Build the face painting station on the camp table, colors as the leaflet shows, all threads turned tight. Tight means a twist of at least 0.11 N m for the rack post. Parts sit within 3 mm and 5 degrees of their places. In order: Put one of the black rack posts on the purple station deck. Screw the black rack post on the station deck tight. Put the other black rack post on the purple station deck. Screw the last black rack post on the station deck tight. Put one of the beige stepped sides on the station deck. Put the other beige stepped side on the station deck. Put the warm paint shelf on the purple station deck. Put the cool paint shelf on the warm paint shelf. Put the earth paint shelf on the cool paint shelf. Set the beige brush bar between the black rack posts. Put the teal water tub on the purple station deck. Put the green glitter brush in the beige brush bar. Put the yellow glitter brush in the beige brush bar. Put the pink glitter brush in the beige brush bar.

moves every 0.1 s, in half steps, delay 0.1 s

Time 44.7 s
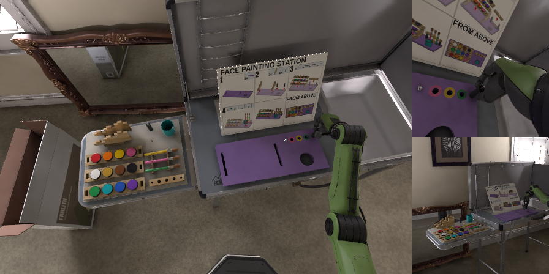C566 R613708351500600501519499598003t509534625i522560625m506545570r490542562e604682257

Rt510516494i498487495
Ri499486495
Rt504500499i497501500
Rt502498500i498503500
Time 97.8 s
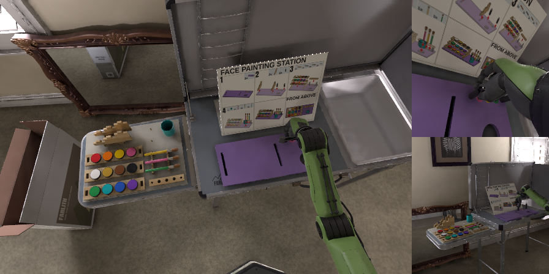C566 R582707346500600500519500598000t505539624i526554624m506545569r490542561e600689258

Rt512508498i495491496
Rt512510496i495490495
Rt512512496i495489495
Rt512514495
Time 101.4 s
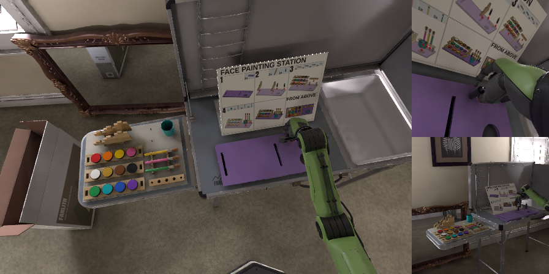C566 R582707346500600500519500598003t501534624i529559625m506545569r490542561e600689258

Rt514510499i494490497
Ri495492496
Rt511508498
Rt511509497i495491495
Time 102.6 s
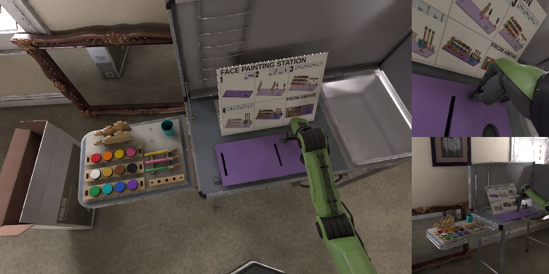C566 R583707346500600500519500598007t514531625i516560625m506545569r490542561e600689258

Rt500497500i501504500
Rt493499500i505502500
Rt488503500i511498500
Rt486507500i512494500
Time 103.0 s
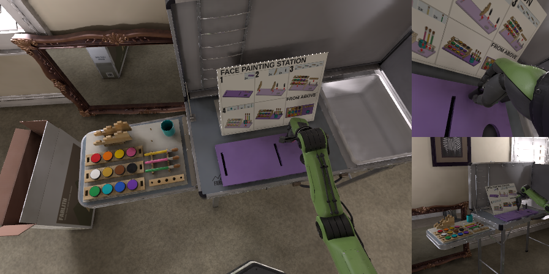C566 R582707346500600500519500598013t514527624i517565625m506545569r490542561e600689258

Rt492508500i508493499
Rt500510499i500491498
Rt509513498i495487496
Rt512514497i493486495
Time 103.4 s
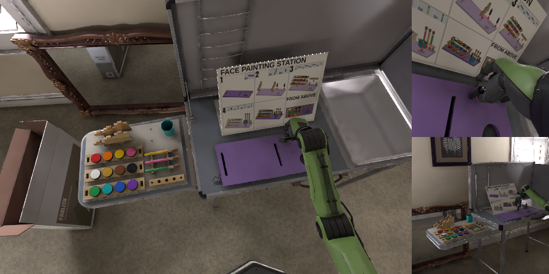C566 R582707346500600500519500598001t502535624i528557624m506545569r490542561e600689258

Rt513509499i495491497
hold
Rt513510497i495491496
Rt513511496i495490495
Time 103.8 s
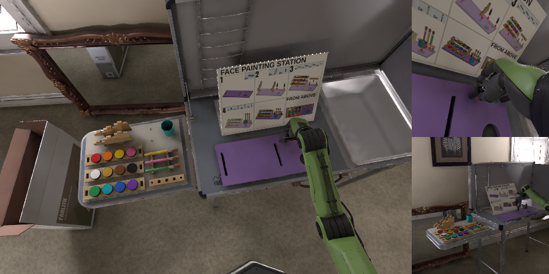C566 R582707346500600500519500598000t505536624i525555624m506545569r490542561e600689258

Rt513513496
Rt512514495i496489495
Rt512516495
Rt511516494i497487495
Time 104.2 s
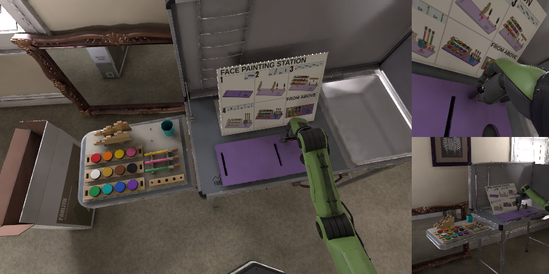C566 R583707346500600500519500598004t509532624i521558625m506545569r490542561e600689258

hold
Rt504500499i498503500
Rt502497499i499505500
Rt501496500i499506500
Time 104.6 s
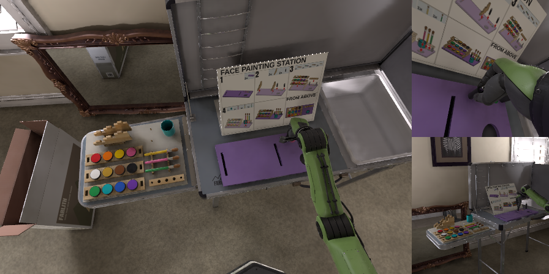C566 R583707346500600500519500598007t515531624i516560625m506545569r490542561e600689258

Rt496498500i503503500
Rt490501500i509500500
Rt487505500i513495500
Rt489507500i511494500
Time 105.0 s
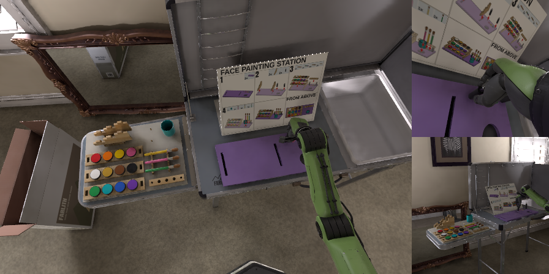C566 R582707346500600500519500598012t511528624i519565625m506545569r490542561e600689258

Rt497509500i504492499
Rt505512498i496489497
Rt511514497i493485495
Rt513510499i494490497
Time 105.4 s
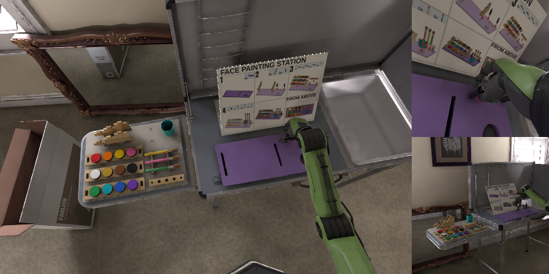C566 R582707346500600500519500598000t503536624i528555624m506545569r490542561e600689258

hold
Rt512508498
Rt512510496i496491495
Ri496490495
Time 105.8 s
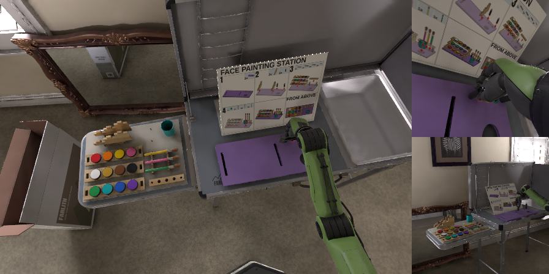C566 R582707346500600500519500598000t507536625i524555625m506545569r490542561e600689258

Rt511512495i495489494
Rt511514495
Ri497488495
Rt509516494
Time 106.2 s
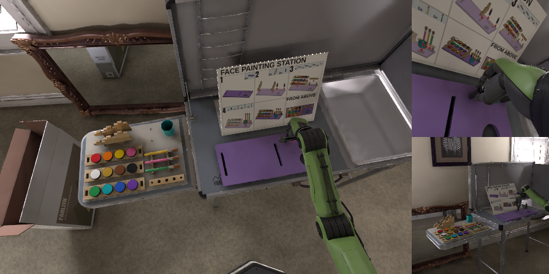C566 R582707346500600500519500598004t511532624i519559624m506545569r490542561e600689258

Rt504500499i498502500
Rt503498499i498504500
Rt503496500i499505500
Rt499498500i501504500
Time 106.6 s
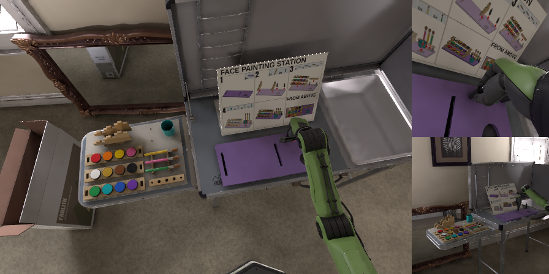C566 R582707346500600500519500598009t515530624i516561625m506545569r490542561e600689258

Rt493500500i507501500
Rt487504500i511497500
Rt487506500i512494500
Rt493507500i506493500
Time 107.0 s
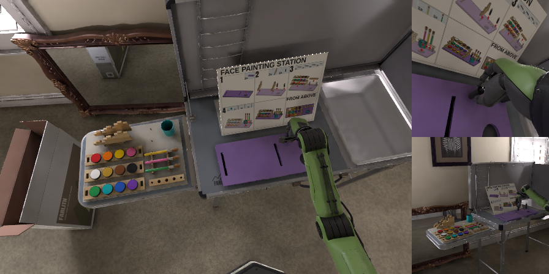C566 R582707346500600500519500598011t509529624i522564625m506545569r490542561e600689258

Rt502510499i499490498
Rt510514498i494487496
Rt511514497i493486495
Rt513509499i495491497
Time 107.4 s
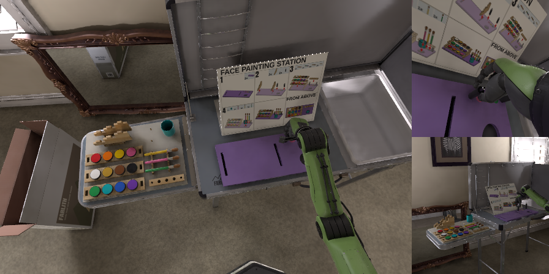C566 R582707346500600500519500598000t503536624i527554624m506545569r490542561e600689258

Rt513509498
Rt513510497i496491495
Rt513512496i496490495
Rt512513495i495489494
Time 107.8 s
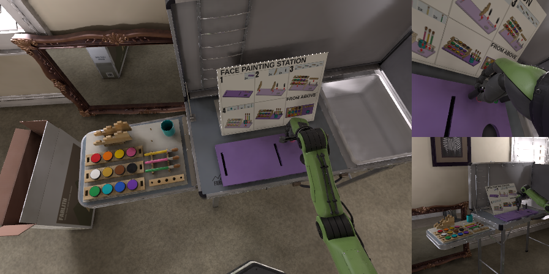C566 R583707346500600500519500598001t506534624i524556625m506545569r490542561e600689258

Rt512515495
Ri497488495
Rt510517494
hold
